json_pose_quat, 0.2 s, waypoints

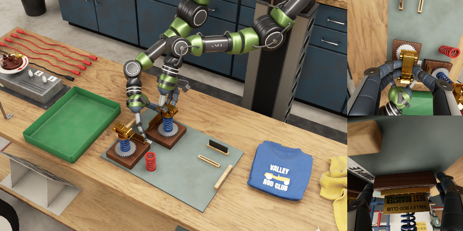R 619 -212 34, 0 68 -73, -100 0 0, 126, tips 0 -75 145, 12 74 147, -12 74 146. L 617 -141 179, -2 0 -100, 100 6 -2, 16, tips 0 21 145, 12 -13 146, -12 -13 146. Base. Camera 1514 502 1232, -58 -40 -71, -56 83 -1
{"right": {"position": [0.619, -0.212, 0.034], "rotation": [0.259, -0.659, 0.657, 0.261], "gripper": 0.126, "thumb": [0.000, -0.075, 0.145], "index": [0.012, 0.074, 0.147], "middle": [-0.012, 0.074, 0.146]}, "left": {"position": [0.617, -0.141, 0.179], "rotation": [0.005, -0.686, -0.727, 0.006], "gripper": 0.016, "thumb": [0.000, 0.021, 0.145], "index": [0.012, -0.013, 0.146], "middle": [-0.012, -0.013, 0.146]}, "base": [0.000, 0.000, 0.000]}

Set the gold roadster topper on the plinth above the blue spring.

{"right": {"position": [0.618, -0.212, 0.033], "rotation": [0.258, -0.658, 0.657, 0.260], "index": [0.012, 0.073, 0.147], "middle": [-0.012, 0.073, 0.147]}, "left": {"position": [0.617, -0.141, 0.176], "rotation": [0.007, -0.686, -0.727, 0.006], "gripper": 0.001, "thumb": [0.000, 0.005, 0.139], "index": [0.012, 0.000, 0.141], "middle": [-0.012, -0.002, 0.142]}}
